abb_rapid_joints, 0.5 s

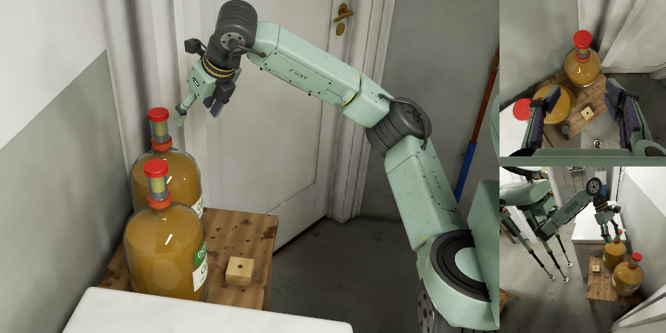R joints 80 105 -59 87 -98 100 44, 714 -361 429, 41 -31 -86, -60 -80 0, 75. Torso joints 598. Base. Camera 457 538 945, 13 -81 -57, -99 -16 0
MoveAbsJ [80.4,105.0,-58.6,87.0,-98.4,100.2,43.7], vmax, fine, tool0;
g_MoveTo 75.0;
Set_torso [597.9];
Set_base [0.0,0.0,0.0];

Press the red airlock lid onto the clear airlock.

Stop;
